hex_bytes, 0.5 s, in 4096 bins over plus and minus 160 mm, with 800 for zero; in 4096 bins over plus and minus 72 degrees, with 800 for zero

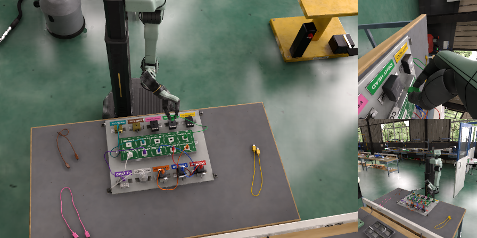R 112 1866 1043, 13 67 -74, 99 -1 16, 4, tips 22 40 149, 21 72 151, 8 54 76, -14 51 68. Base. Camera 2754, 7 87 48, 100 -8 0

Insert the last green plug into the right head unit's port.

8318028307D781D7EEFFF80080080080080080080180280F800800800800800800
